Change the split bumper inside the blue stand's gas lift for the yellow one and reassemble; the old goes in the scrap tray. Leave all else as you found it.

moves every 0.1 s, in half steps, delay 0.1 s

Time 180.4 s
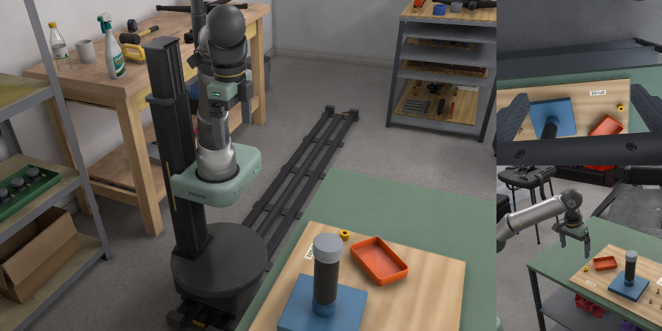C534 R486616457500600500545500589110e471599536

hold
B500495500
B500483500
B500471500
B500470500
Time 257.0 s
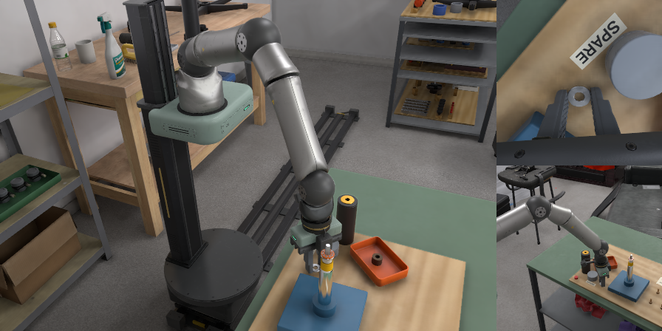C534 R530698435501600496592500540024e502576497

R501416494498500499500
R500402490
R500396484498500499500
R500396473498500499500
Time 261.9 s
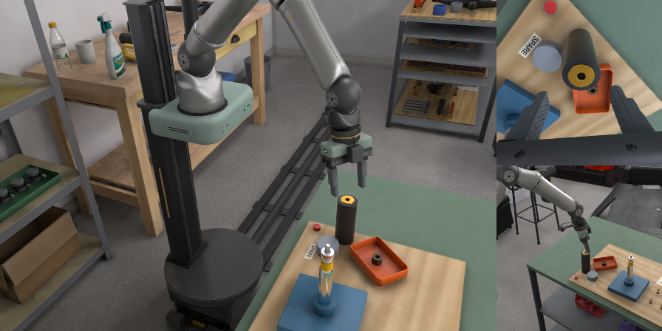C534 R552660459508598481592500540066e506544526

R500510500
hold
hold
hold
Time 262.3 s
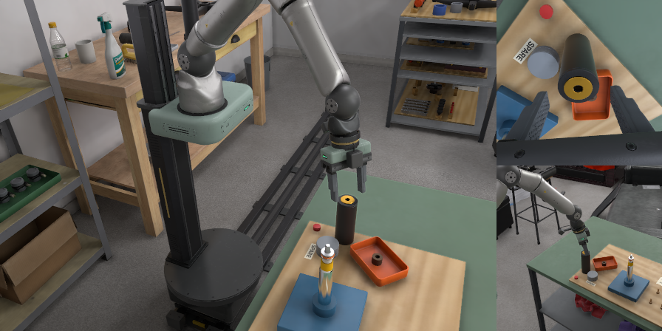C534 R552663460509598480592500540066e507545525

R500518500
R500538500
R500546500
R500540500
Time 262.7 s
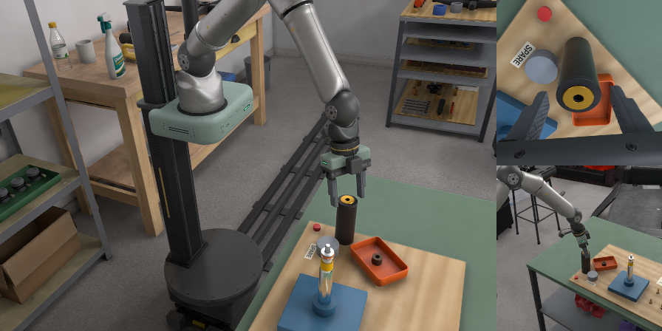C534 R552669460509598481592500540066e508548524

R500524500
R500508500
hold
R500500500500500500476
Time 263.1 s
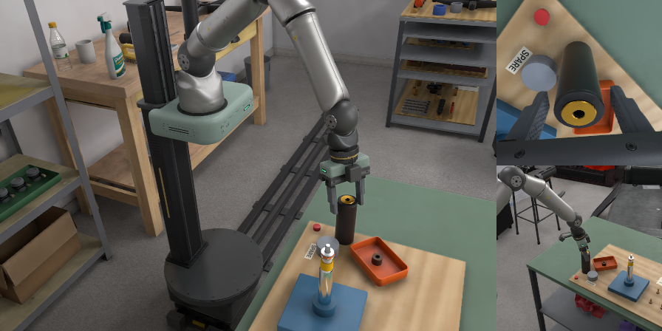C534 R552673460509598481592500540066e510551522

hold
R500500500
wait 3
R500488500498500500490
R500472500
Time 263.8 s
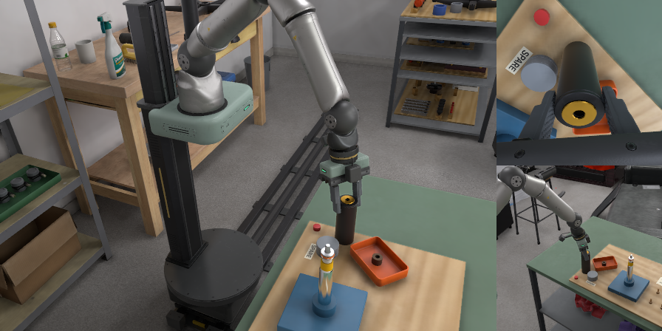C534 R552673460509598481592500540049e510551522

R500448498500500500500
R497424495
R494404483
R492394473
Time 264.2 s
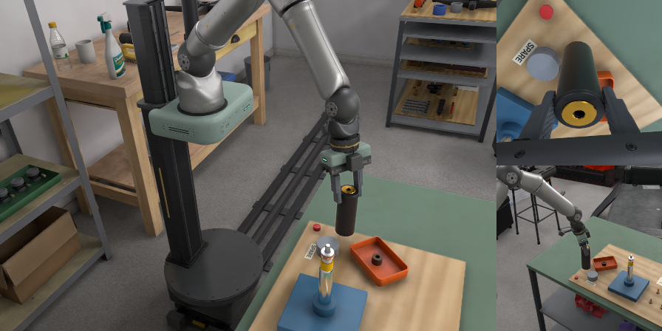C534 R552663459508598480592500540049e507545526

R485398460
R480402449
R477410438
R475418428
